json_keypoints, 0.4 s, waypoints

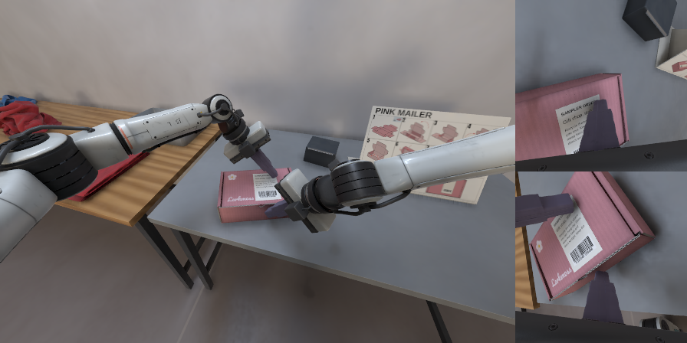R 447 -38 844, 39 44 -81, -51 -63 -59, 0. L 580 -51 874, 4 -58 -81, 7 -81 58, 0. Base. Head 0 40. Camera 155 0 1238, 77 0 -64, 0 -100 0
{"right": {"points": [399.8, -90.7, 941.0, 452.2, -31.4, 850.2, 442.1, -43.9, 838.4]}, "left": {"points": [575.3, 18.1, 972.2, 580.4, -59.4, 880.2, 579.0, -43.2, 868.6]}, "base": [0.0, 0.0, 0.000], "head": [-0.001, 0.699]}

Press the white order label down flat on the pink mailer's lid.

{"right": {"points": [399.8, -90.6, 940.8, 452.2, -31.3, 850.0, 442.1, -43.9, 838.1]}, "left": {"points": [543.1, 15.8, 960.9, 548.8, -62.5, 869.6, 547.3, -46.4, 857.8]}, "head": [-0.003, 0.699]}
